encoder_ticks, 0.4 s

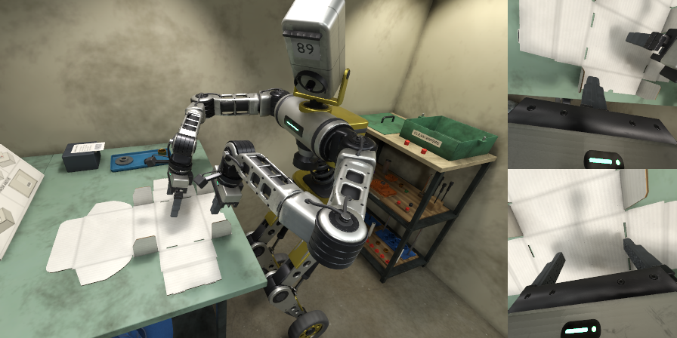R joints 86 19 -93 90 72 -81 73, 503 -37 52, 26 0 -97, -1 -100 0, 108. L joints 84 48 -81 126 78 -81 80, 396 110 114, 24 -21 -95, 1 -98 22, 0. Torso joints 346. Base. Camera 530 660 599, -35 -78 -52, -93 37 7
3026,2268,985,3073,2864,1130,2881,108,3009,2591,1122,3477,2940,1128,2957,0,346,0,0,2048

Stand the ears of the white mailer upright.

3026,2268,985,3073,2864,1131,2880,108,2985,2599,1094,3603,2923,1078,3058,0,346,0,0,2048
